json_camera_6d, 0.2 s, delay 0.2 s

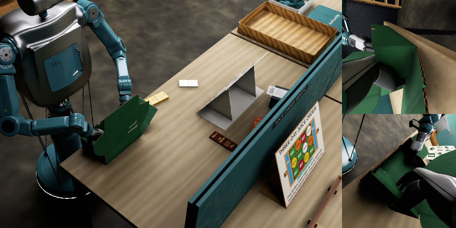R -350 166 1857, 2 87 49, 67 -38 64, 50, tips 15 15 124, 22 80 126, 4 78 125. L -202 71 1997, 56 79 26, 59 -59 55, 0, tips 14 -38 123, 20 -50 124, 5 -50 123. Base. Camera 2300, 4 -70 -71
{"right": {"position": [-0.350, 0.166, 1.857], "rotation": [-0.745, -0.309, 0.591, 0.667, -0.376, 0.643], "gripper": 0.050, "thumb": [0.015, 0.015, 0.124], "index": [0.022, 0.080, 0.126], "middle": [0.004, 0.078, 0.125]}, "left": {"position": [-0.202, 0.071, 1.997], "rotation": [-0.588, 0.157, 0.794, 0.587, -0.592, 0.552], "gripper": 0.000, "thumb": [0.014, -0.038, 0.123], "index": [0.020, -0.050, 0.124], "middle": [0.005, -0.050, 0.123]}, "base": [0.000, 0.000, 0.000]}

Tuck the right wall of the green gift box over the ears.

{"right": {"position": [-0.343, 0.180, 1.859], "rotation": [-0.741, -0.292, 0.604, 0.666, -0.429, 0.610], "gripper": 0.034, "thumb": [0.016, 0.026, 0.123], "index": [0.021, 0.073, 0.125], "middle": [0.004, 0.074, 0.124]}, "left": {"position": [-0.201, 0.077, 2.008], "rotation": [-0.582, 0.162, 0.796, 0.588, -0.593, 0.551], "gripper": 0.000, "thumb": [0.021, -0.073, 0.104], "index": [0.019, -0.029, 0.112], "middle": [0.005, -0.038, 0.117]}, "base": [0.000, 0.000, 0.000]}
